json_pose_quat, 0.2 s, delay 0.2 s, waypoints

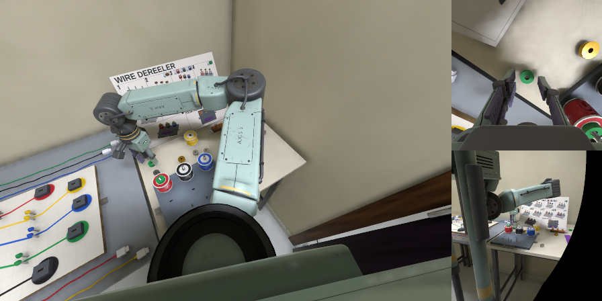R 615 237 819, 0 0 -100, -48 -88 0, 43. Base. Head -10 54. Camera 228 -12 1339, 58 -10 -81, -17 -99 0
{"arm": {"position": [0.615, 0.237, 0.819], "rotation": [0.001, -0.969, 0.247, 0.000], "gripper": 0.043}, "base": [0.000, 0.000, 0.000], "head": [-0.166, 0.938]}

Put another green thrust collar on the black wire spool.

{"arm": {"position": [0.615, 0.236, 0.799], "rotation": [0.001, -0.971, 0.240, -0.001], "gripper": 0.022}, "head": [-0.150, 0.935]}
